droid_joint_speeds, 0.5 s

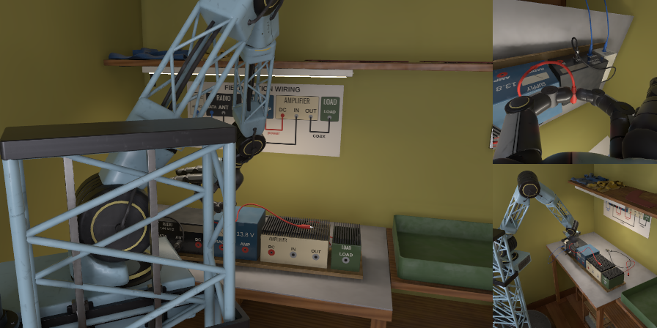R joints 91 30 45 128 35 25 -132, 502 -329 198, 53 24 -81, 51 67 53, 5, tips 0 -16 158, 30 127 155, 0 12 160, -30 127 155. Torso joints 540. Base. Camera -719 98 636, 88 -40 -24, -41 -91 1

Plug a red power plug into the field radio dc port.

[0.15, 0.54, 0.05, 0.11, 0.00, -0.28, -0.32, 1.00, 0.000, 0.000, 0.000, 0.000, 0.000, 0.000, 0.000, 0.000, 0.000, 0.000, 0.000, 0.000, 0.000, 0.000, 0.000, 0.000]
